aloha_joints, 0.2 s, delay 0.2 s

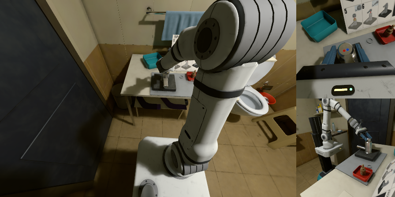R joints -15 13 124 -108 24 -52, 629 58 179, 79 -20 -58, -25 -97 -1, 50. Torso joints 379. Base. Camera -3 155 622, 59 4 -80, 7 -100 0
[-0.253, 0.220, 2.167, -1.888, 0.421, -0.910, 0.46, 0.379, 0.000, 0.000, 0.000]

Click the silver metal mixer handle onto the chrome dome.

[-0.260, 0.190, 2.169, -1.820, 0.416, -0.979, 0.47, 0.379, 0.000, 0.000, 0.000]
